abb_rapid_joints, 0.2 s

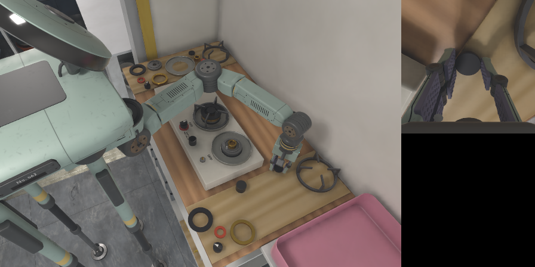R joints -13 97 90 95 83 90 73, 669 -306 840, 0 0 -100, 43 -90 0, 34. Torso joints 620. Base. Camera 112 -599 1763, 34 51 -79, 83 -56 -1
MoveAbsJ [-12.9,97.0,89.6,94.5,82.9,90.1,72.9], vmax, fine, tool0;
g_MoveTo 34.2;
Set_torso [620.2];
Set_base [0.0,0.0,0.0];

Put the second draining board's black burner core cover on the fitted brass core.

MoveAbsJ [-14.5,100.0,86.2,95.9,79.5,92.9,72.6], vmax, fine, tool0;
g_MoveTo 0.0;
Set_base [-0.1,0.0,0.0];
